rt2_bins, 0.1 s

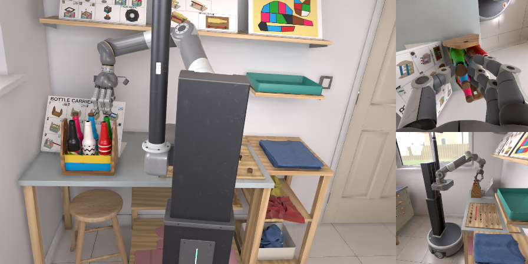R 475 466 298, -16 2 -99, -98 14 16, 21, tips 0 -26 176, 30 33 178, 0 19 180, -30 32 178. Base. Camera -971 51 814, 92 -2 -38, 1 -100 9

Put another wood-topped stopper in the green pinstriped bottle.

0 126 127 127 130 125 128 244 128 128 128 128 128 128 128 128 128 128 128 128 128 128 128
